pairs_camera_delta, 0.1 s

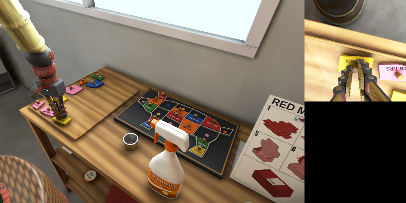R -406 56 772, -6 77 63, -95 -23 19, 11. Base. Camera 1450, 6 -78 -63

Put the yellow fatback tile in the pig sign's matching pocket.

position x=+10 y=-20 z=-15 grip=-11 | base forward=+0 left=+0 turn_left=+0.0
